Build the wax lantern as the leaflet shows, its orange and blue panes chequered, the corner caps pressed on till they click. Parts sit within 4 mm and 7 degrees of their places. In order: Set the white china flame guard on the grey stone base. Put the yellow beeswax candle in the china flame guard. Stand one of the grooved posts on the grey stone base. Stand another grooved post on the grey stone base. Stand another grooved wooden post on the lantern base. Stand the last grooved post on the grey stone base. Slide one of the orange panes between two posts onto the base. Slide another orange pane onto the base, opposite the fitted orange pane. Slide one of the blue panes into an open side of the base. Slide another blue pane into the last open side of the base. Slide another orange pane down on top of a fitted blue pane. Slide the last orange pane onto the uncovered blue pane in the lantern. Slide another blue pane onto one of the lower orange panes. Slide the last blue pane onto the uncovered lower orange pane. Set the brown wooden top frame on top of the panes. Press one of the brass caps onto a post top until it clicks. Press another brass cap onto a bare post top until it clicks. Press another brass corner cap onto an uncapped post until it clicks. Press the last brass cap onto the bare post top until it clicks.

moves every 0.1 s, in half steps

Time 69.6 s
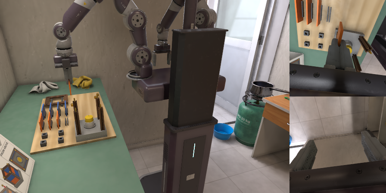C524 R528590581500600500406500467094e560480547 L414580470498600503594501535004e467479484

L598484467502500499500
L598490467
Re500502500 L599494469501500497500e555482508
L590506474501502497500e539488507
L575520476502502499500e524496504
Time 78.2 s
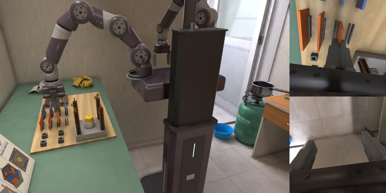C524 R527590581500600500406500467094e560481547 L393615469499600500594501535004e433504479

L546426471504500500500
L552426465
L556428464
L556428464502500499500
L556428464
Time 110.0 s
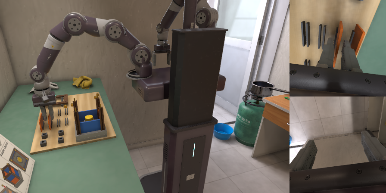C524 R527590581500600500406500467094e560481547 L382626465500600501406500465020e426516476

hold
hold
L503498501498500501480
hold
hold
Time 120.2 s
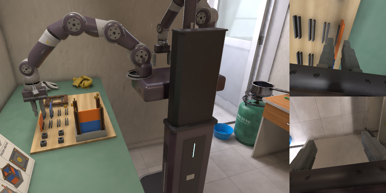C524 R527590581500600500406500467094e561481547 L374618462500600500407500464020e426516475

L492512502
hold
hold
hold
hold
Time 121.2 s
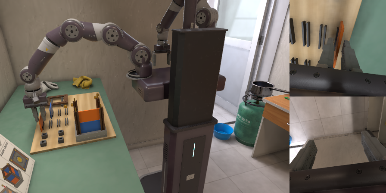C524 R527590581500600500406500467094e560481547 L373625462501600500406501465020e423522475

hold
hold
L503498501501500502480
hold
hold
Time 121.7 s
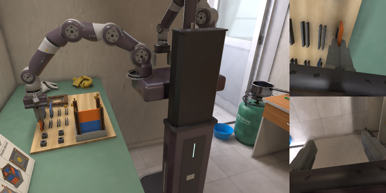C524 R528590581500600500406500467094e561481547 L373626462500600500406500465004e423522475

hold
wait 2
L502484499
L502468499500498500500
L503448501500488500500
L503430501499476498500
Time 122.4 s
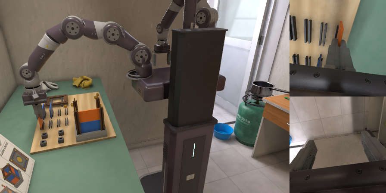C524 R527590581500600500406500467094e561481547 L373620462500600500408500461004e425518475

L503420501499470498500
L504420500499466498500
L506422499499464498500
L513428498499464498500
L522434500499462498500
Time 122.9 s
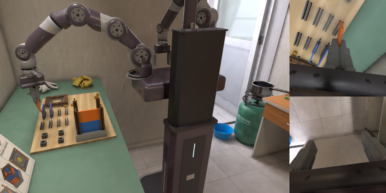C524 R528590581500600500406500467094e560481547 L374599462501600499425500434004e431506477

L532442502501462497500
L544450503501464497500
L553456503499464498500
L563466505499464498500
L572474505501464497500
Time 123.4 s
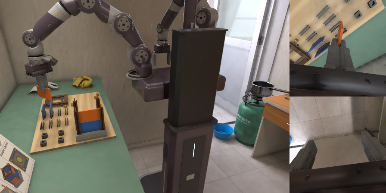C524 R528590581500600500406500467094e560481547 L387586463502600500453500412004e443493479

L576478505501464497500
L580480505499464498500
L581480507499464498500
L583482506500464496500
L580482505500464496500
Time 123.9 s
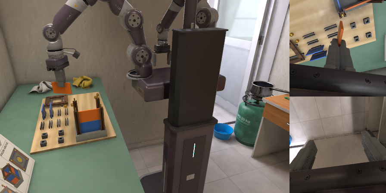C524 R528590581500600500406500467094e560481547 L408581465502600500486501401004e459483482

L579484506501464497500
L572488505499464498500
L564492504499464498500
L561504506501464497500
L554514505501466497500
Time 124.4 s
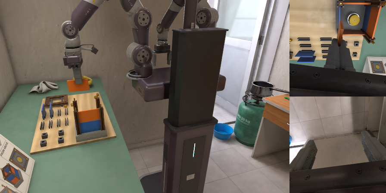C524 R528590581500600500406500467094e560481547 L426579466503600501520501402004e473478485

L537520502499474498500
L519522502499484498500
L507514501499492498500
hold
hold
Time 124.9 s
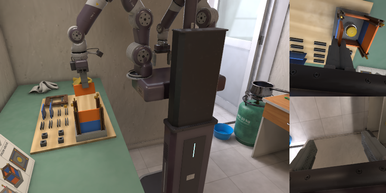C524 R527590581500600500406500467094e560481547 L431584467504600501534500406004e474478485

hold
L504510500502500499500
L504522500
L503526501501500497500
L503524501
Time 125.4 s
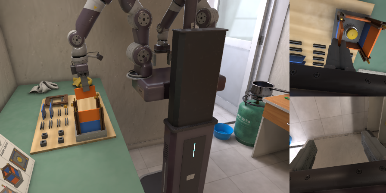C524 R528590581500600500406500467094e560481547 L432589467506600502534500406004e471479483

L502514499
L502504499
L500500500
L497500499499500503500
L502504499497500508500
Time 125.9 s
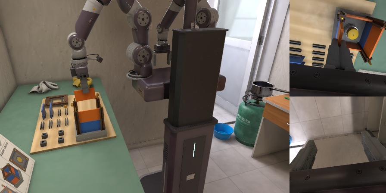C524 R528590581500600500406500467094e560481547 L431590467505600502534500406004e469480483

L505506502496500511500
L505502502497500508500
hold
L503498501
hold
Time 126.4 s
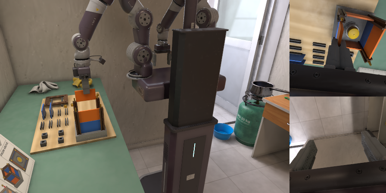C524 R528590581500600500406500467094e560481547 L432591467500600500534500406004e471480484

L503500501
L503512501
L504526500
L504542500
L503554501
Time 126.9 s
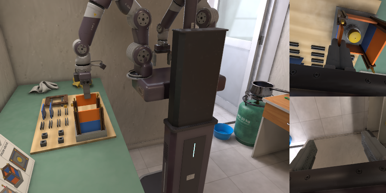C524 R528590581500600500406500467094e560481547 L432597467500600500534500406004e467482482

L501546502
L503528501
L503512501
hold
hold
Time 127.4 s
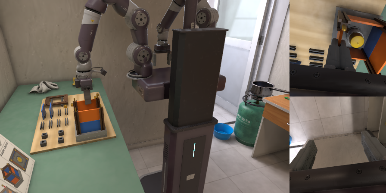C524 R528590581500600500406500467094e560481547 L432605467500600500534500406004e461486480

hold
L502500499500500500513
hold
hold
hold
L503494501
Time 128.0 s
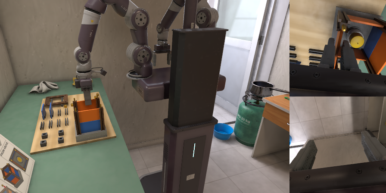C524 R528590581500600500406500467094e560481547 L432605467500600500534500406017e461486479

L503484501
L501472502500502500500
L496462504500512500500
L484456508500524500500
L475470512500532500500
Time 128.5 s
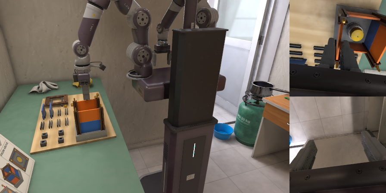C524 R528590581500600500406500467094e560481547 L430597468500600500525500403017e466482482

L465488515500536500500
L460502518500536500500
L458508519500536500500
L454512520501538502500
L451516522501538502500
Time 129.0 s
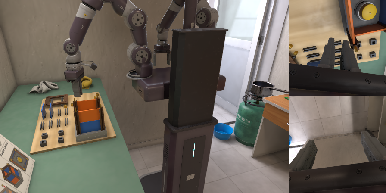C524 R527590581500600500406500467094e560481547 L418597473500600500490500400017e459485484

L447520524500536500500
L445520525500536500500
L445520525501536502500
L447520524501536502500
L447520524501536502500
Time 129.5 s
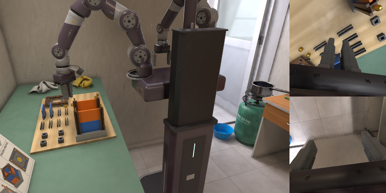C524 R527590581500600500406500467094e560481547 L403603479501600500456500410017e446493486

L445520525501538502500
L445520525501538502500
L445520525501536502503
L447520524501536502500
L449520523501536502500
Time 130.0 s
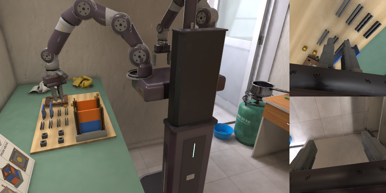C524 R527590581500600500406500467094e560481547 L387610486501600500427500431020e434502489

L454518520501536502500
L460520518501536502500
L461520517501534502500
L463522516501530502500
L472522511501522502500
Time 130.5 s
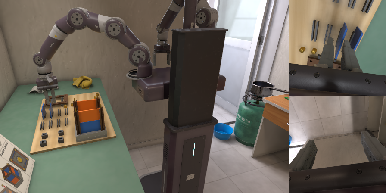C524 R528590581500600500406500467094e561481547 L375616491501600500409501459020e426512492

L483520506501514502500
L495512503499508503500
L500502500
hold
hold
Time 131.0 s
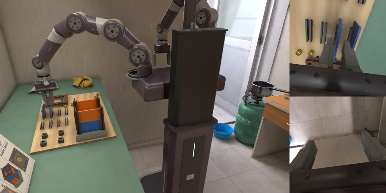C524 R528590581500600500406500467094e561481547 L372619492500600500406499466020e424516493

hold
hold
L504498498
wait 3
L502510499
L502524499
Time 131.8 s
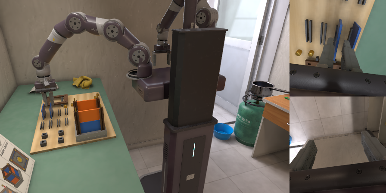C524 R528590581500600500406500467094e560481547 L372620492500600500406500465020e424516492

L502530499
L502528499
L502516499
L502502499
hold
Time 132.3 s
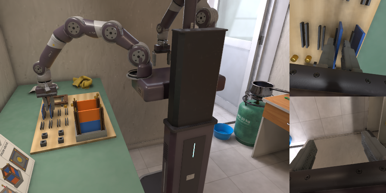C524 R527590581500600500406500467094e560481547 L372626492500600500406500465020e422520492

L502496499502500499480
hold
L502498499
hold
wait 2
L503486501
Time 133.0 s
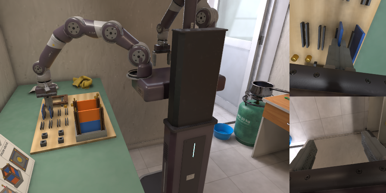C524 R528590581500600500406500467094e560481547 L372626492500600500406500465004e422521492

L504470500
L510444497
L521424497498500501500
L546418493
L568424489499500498500
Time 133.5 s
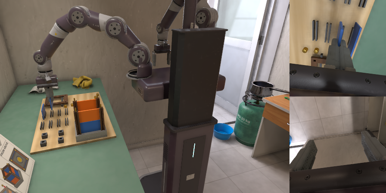C524 R527590581500600500406500467094e560481547 L375613491499600500406499465004e430507492

L584438485498500496500
L595452484
L597458484
L598460481498500496500
L599460476
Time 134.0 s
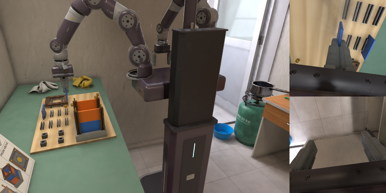C524 R528590581500600500406500467094e560481547 L402597487500600499406499465004e449489491

L596458468
L591460459496498497500
L588460452
L582460444
L578460437
